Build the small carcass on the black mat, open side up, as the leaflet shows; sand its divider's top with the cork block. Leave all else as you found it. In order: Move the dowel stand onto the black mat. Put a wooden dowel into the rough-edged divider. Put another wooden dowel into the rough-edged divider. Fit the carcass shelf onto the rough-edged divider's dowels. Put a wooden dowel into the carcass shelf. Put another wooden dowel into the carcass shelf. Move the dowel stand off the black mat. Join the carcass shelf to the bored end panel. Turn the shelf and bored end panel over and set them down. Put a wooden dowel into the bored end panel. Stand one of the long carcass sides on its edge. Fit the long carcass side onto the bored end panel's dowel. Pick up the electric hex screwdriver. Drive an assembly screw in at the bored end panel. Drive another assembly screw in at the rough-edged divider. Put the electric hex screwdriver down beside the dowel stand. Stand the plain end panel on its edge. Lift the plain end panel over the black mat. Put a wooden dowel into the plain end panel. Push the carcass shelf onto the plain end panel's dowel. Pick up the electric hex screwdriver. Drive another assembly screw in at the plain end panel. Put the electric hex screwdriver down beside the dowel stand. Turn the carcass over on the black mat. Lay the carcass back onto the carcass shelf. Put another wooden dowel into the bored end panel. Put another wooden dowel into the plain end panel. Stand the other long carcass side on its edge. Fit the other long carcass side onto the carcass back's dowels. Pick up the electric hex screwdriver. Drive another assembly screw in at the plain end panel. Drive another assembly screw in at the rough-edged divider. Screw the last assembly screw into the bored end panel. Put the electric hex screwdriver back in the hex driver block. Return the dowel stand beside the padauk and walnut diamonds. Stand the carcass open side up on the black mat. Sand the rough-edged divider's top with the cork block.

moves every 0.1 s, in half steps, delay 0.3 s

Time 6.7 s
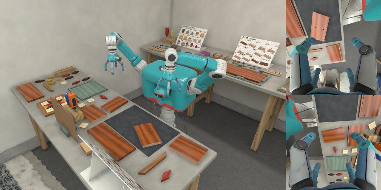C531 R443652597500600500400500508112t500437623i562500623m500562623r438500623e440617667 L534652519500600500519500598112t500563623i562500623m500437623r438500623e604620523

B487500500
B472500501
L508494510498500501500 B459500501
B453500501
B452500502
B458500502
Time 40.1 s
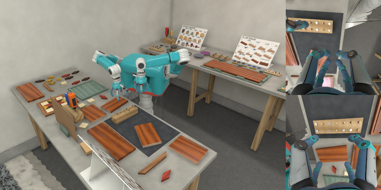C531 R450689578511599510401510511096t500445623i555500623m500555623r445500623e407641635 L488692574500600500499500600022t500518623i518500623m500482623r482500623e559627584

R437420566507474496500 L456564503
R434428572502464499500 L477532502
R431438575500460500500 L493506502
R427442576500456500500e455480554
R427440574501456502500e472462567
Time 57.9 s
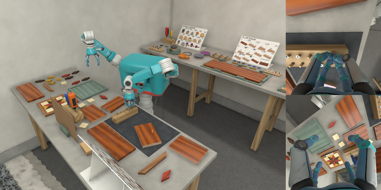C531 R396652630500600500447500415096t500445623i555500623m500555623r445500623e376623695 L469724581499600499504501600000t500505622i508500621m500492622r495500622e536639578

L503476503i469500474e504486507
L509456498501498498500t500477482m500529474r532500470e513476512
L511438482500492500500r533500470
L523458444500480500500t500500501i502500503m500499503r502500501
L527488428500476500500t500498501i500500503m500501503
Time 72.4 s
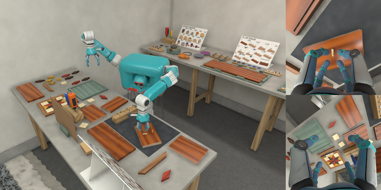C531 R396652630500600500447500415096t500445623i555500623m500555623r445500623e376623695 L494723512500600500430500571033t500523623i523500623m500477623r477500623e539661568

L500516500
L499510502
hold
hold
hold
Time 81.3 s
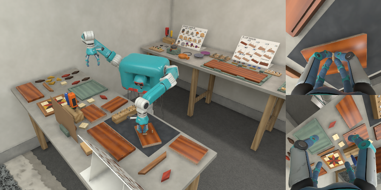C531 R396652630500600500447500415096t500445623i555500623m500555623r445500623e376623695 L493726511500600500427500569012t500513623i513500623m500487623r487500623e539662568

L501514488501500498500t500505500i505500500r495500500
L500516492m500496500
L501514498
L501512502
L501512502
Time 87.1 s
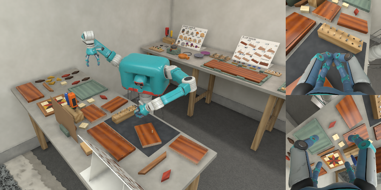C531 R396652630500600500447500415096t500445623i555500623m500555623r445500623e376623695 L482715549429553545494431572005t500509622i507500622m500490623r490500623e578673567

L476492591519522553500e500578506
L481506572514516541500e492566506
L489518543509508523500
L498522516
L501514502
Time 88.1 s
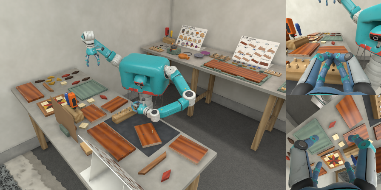C531 R396652630500600500447500415096t500445623i555500623m500555623r445500623e376623695 L476715573426500568548429552006t500509622i507500622m500489623r490500623e579699568

L497520503501498498500
L497522503
L497516503
L499508502
hold
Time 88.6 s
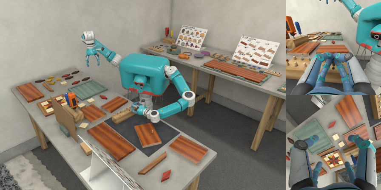C531 R396652630500600500447500415096t500445623i555500623m500555623r445500623e376623695 L475718573426500567547429552006t500509622i507500622m500489623r490500623e578701569

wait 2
L499498502
L499500504498500501500
L499500504
L499502502
L499504502
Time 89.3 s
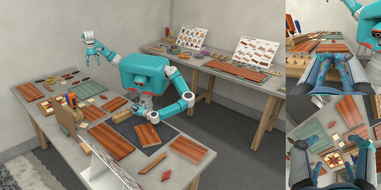C531 R396652630500600500447500415096t500445623i555500623m500555623r445500623e376623695 L475720573426500567547429553006t500509622i507500622m500489623r490500623e578702569

L501504502
L502502501
L502502501
L502502501
L499498502
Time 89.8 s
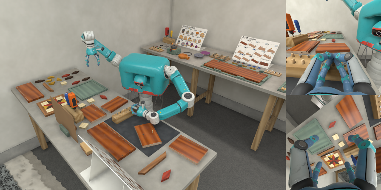C531 R396652630500600500447500415096t500445623i555500623m500555623r445500623e376623695 L475722573426501567547430553006t500509622i507500622m500489623r490500623e578702569

L499496502
hold
hold
hold
hold
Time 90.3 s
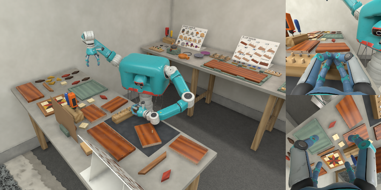C531 R396652630500600500447500415096t500445623i555500623m500555623r445500623e376623695 L475722573426501567547430553006t500509622i507500622m500489623r490500623e578703569

hold
hold
hold
hold
hold
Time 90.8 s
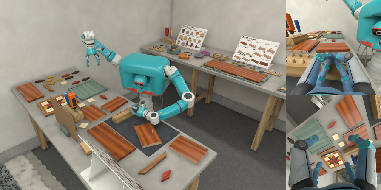C531 R396652630500600500447500415096t500445623i555500623m500555623r445500623e376623695 L475722573426501567547430553006t500509622i507500622m500489623r490500623e578703569

hold
hold
hold
hold
hold
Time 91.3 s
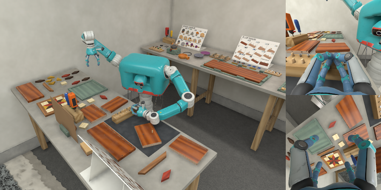C531 R396652630500600500447500415096t500445623i555500623m500555623r445500623e376623695 L475722573426501567547430553006t500509622i507500622m500489623r490500623e578703569

hold
hold
hold
hold
hold
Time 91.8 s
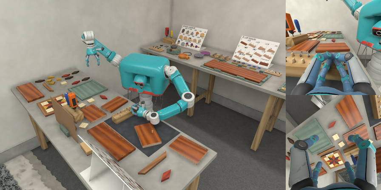C531 R396652630500600500447500415096t500445623i555500623m500555623r445500623e376623695 L475722573426501567547430553006t500509622i507500622m500489623r490500623e578703569

hold
L502498501
L504498501500502500500
L504500499
hold
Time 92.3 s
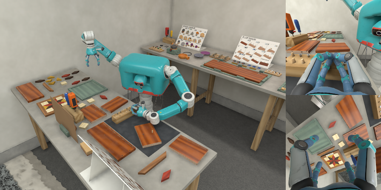C531 R396652630500600500447500415096t500445623i555500623m500555623r445500623e376623695 L475722573426501567547430553006t500509622i507500622m500489623r490500623e578703569

L502498501i499500499
Lt500500501i501500500m500503499r502500499
Lt500504501i505500501m500499500r498500500
L501496502t500506501i507500501m500496500r495500500
Li506500501
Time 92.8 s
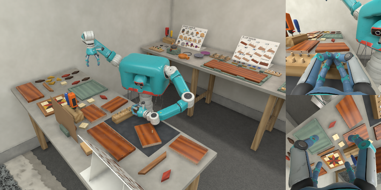C531 R396652630500600500447500415096t500445623i555500623m500555623r445500623e376623695 L475722573426500568548430553006t500509622i507500622m500489623r490500623e577703569

Lr494500501
Lr494500502
L504498499r494500502
L507496496t500504500i504500500m500496500r490500502
L513490491r489500502
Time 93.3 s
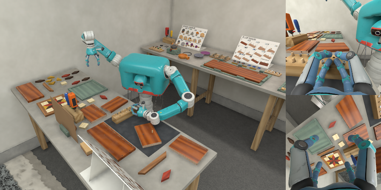C531 R396652630500600500447500415096t500445623i555500623m500555623r445500623e376623695 L475722573426501568548430553015t500515623i514500623m500486623r488500622e578702569

L513486489r491500501
L508488492r499500500
Lr503500499
hold
hold
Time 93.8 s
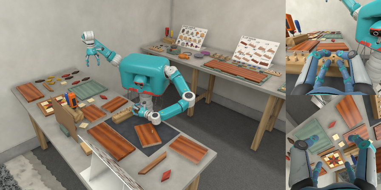C531 R396652630500600500447500415096t500445623i555500623m500555623r445500623e376623695 L478720571426501567548430553022t500518623i518500623m500482623r478500624e579701569

L504468501501500498500
L504444499496500493500r501500500
L501454502477502476500
L496478507459502458500e495400486
L492490508449502450500
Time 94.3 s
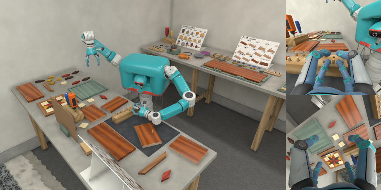C531 R396652630500600500447500415096t500445623i555500623m500555623r445500623e376623695 L478716570426502568547429553023t500518623i518500623m500482623r481500623e580697569

L492492508447502449500
L491494510449504450500
L489496512450502448500
L486498513450502448500e435400510
L486498513449502450500e421402517
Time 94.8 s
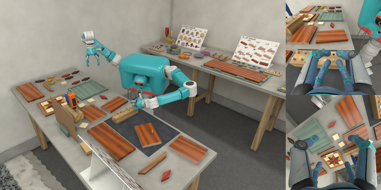C531 R396652630500600500447500415096t500445623i555500623m500555623r445500623e376623695 L477712572440556557521442579023t500519623i518500623m500482623r482500623e575670567

L486498513449502450500
L488500513451502450500
L489500512458502456500
L491498510467502467500
L497498505482500483500
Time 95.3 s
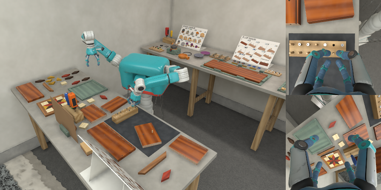C531 R396652630500600500447500415096t500445623i555500623m500555623r445500623e376623695 L474714574480596520504480598023t500519623i518500623m500482623r482500623e554646572

hold
hold
hold
hold
hold
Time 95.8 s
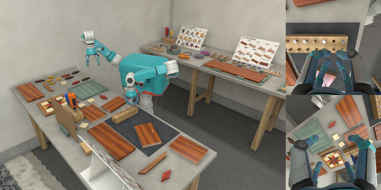C531 R396652630500600500447500415096t500445623i555500623m500555623r445500623e376623695 L473714574500600500503500600023t500519623i518500623m500482623r482500623e544640575

L503522503
L506544502e491514494
L506546502
L501532502
L501516502
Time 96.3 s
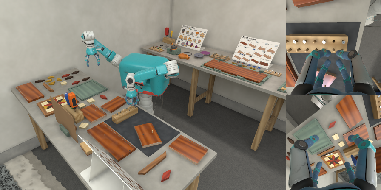C531 R396652630500600500447500415096t500445623i555500623m500555623r445500623e376623695 L474718575500600501503499600023t500519623i518500623m500482623r482500623e543642574

hold
hold
Lt500496500i497500500m500503500r504500500
Li496500500m500504500r505500500
Lt500496500i496500500
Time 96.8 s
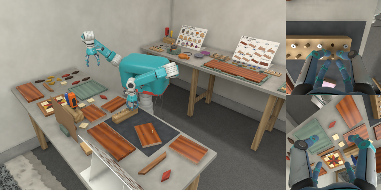C531 R396652630500600500447500415096t500445623i555500623m500555623r445500623e376623695 L474724575500600501503499600023t500519623i518500623m500482623r482500623e543644574

Lt500496500i495500500m500504500r505500500
Lt500496500i495500500m500504500r505500500
Lt500496500i495500500m500504500r505500500
Lt500495500i495500500m500504500r505500500
Lt500496500i495500500m500504500r505500500
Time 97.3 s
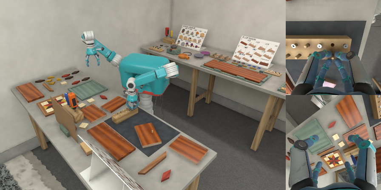C531 R396652630500600500447500415096t500445623i555500623m500555623r445500623e376623695 L474724575500600501503499600013t500513623i513500623m500486623r487500623e543644574

Lt500495500i497500500m500504500r506500500
Lt500499500i498500499m500501500r503500499
Lt500490494i484500490m500515491r516500490
Lt500481486i471500478m500527479r528500477
Lt500476480i465500468m500534470r535500467
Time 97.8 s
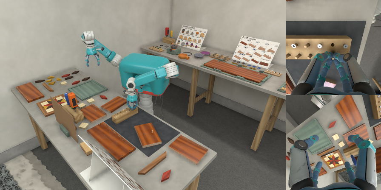C531 R396652630500600500447500415096t500445623i555500623m500555623r445500623e376623695 L474724575500600501503499600005t500508624i510500624m500490624r491500625e543644574

Lt500477482m500533471r533500469
Lt500479483r532500470
Lt500483487r530500472
Lt500483487i470500474m500527476r529500474
Lt500487490i475500480m500523481r525500480
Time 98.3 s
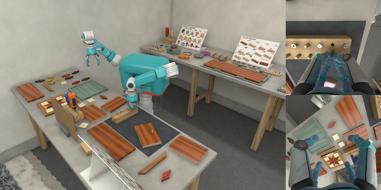C531 R396652630500600500447500415096t500445623i555500623m500555623r445500623e376623695 L474723575499600500503500600000t500503620i507500622m500494621r496500621e543643574

Lt500489493i479500485m500519486r521500484
Lt500493496i484500490m500514491r517500489
Lt500502501i495500497m500503498r506500497
Lt500501501i493500496m500505498r507500496
L502506501499500496500r508500496
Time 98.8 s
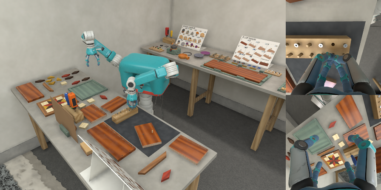C531 R396652630500600500447500415096t500445623i555500623m500555623r445500623e376623695 L474723575499600500503500600000t500503620i507500622m500494621r494500622e543643574

L502504501i494500497m500505498r507500497
Lt500499500i498500499m500502499r503500499
Lt500501500i501500500m500499500r499500500
Lt500502500i502500500m500498500r498500500
Lt500504500i503500499m500497499r497500499
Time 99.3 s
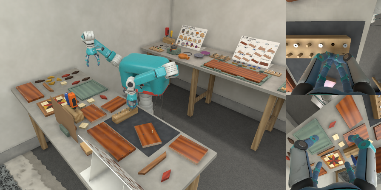C531 R396652630500600500447500415096t500445623i555500623m500555623r445500623e376623695 L474723575501600500503500600000t500504620i508500623m500493622r492500623e542643574

Lt500506500i504500499m500495499r496500499
Lt500513503i507500500m500492501r492500500
L501500502t500516504r493500500
Lt500509504m500495502
Lt500503502m500497501
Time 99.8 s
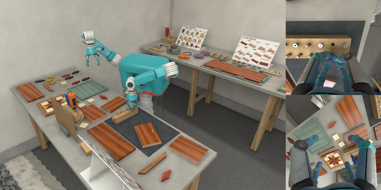C531 R396652630500600500447500415096t500445623i555500623m500555623r445500623e376623695 L474723575501600500503500600005t500507619i512500622m500489621r488500623e542643574

L500498500t500499501
L500506500i501500500
L500514500m500499500
L500512500
L500508500
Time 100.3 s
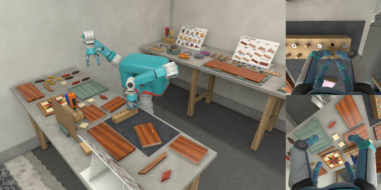C531 R396652630500600500447500415096t500445623i555500623m500555623r445500623e376623695 L474724575501600500503500600022t500518623i518500623m500483623r482500623e542644574

hold
Lt500496500i497500500m500504500r504500500
Li496500500
Lt500496500m500504500r504500500
Lt500496500i496500500m500504500r505500500
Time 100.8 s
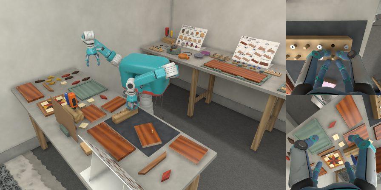C531 R397652630500600500447500415096t500445623i555500623m500555623r445500623e376623695 L474725575501600500503500600022t500518623i518500623m500482623r482500623e541645574

Lt500496500i496500500m500504500
Lt500496500i496500500m500504500r504500500
Lt500496500i496500500m500504500r504500500
Lt500496500i501500500m500504500r504500500
Lm500499500r499500500
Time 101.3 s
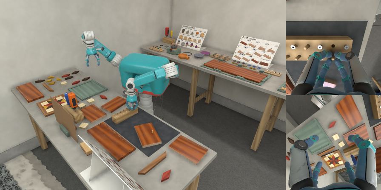C531 R396652630500600500447500415096t500445623i555500623m500555623r445500623e376623695 L474725575501600500503500600010t500512623i512500623m500488623r488500623e541645574

Lt500492495i487500493m500513493r513500493
Lt500484488i474500482m500525481r525500481
L502508501t500478482i467500473m500534470r532500472
Lt500479484i470500475m500532473r530500475
Lt500480485m500531474r529500476
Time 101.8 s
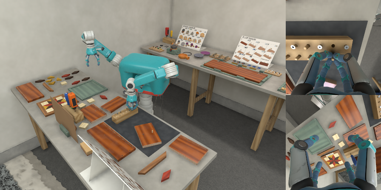C531 R396652630500600500447500415096t500445623i555500623m500555623r445500623e376623695 L474725574501600500503500600003t500507622i509500621m500490622r492500622e541645574

Lr528500476
Lt500481485i470500475
hold
hold
hold
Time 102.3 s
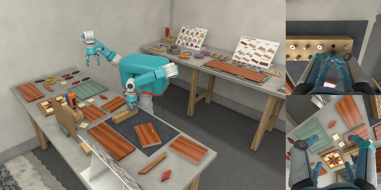C531 R396652630500600500447500415096t500445623i555500623m500555623r445500623e376623695 L474726574501600500503500600001t500506621i508500621m500491621r493500621e541645574

hold
hold
hold
hold
hold
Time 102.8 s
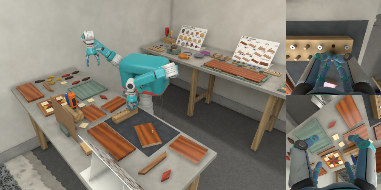C531 R396652630500600500447500415096t500445623i555500623m500555623r445500623e376623695 L474726575501600500503500600001t500506621i508500621m500491621r493500621e541645574

hold
Lt500481486i470499474r528499476
hold
hold
hold
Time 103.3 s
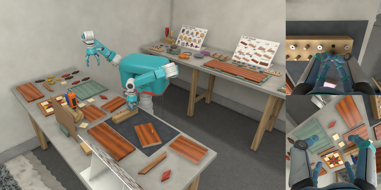C531 R396652630500600500447500415096t500445623i555500623m500555623r445500623e376623695 L474726575501600500503500600001t500506621i508500621m500491621r493500621e541645574

hold
Li470499473r528499476
Li469499473r528499476
Li470499473r528499476
Li470499473r528499476
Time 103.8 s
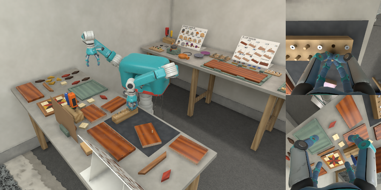C531 R396652630500600500447500415096t500445623i555500623m500555623r445500623e376623695 L474726575501600500503500600001t500506621i508500621m500491621r493500621e541645574

Lt500482486i470499473r528499476
Li470499473r528498476
Li470499473r528498476
Li470498473r528498476
Li470498473r528498476
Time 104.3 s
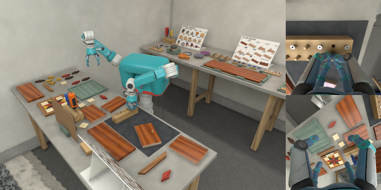C531 R396652630500600500447500415096t500445623i555500623m500555623r445500623e376623695 L474726575501600500503500600001t500506621i508500621m500491621r493500621e541645574

Lt500482487i469498474r528498477
Li469498473r528498477
Li469498473r528498477
Li469498473r528498477
Li469498473r528498477
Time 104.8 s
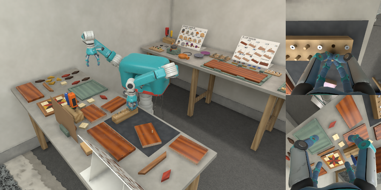C531 R396652630500600500447500415096t500445623i555500623m500555623r445500623e376623695 L474726575501600500503500600001t500506621i508500621m500491621r493500621e541645574

Li469498473r528498477
Li469498473r528498477
Li469498473r528498477
Li469498473r528498477
Li469498473r528498477
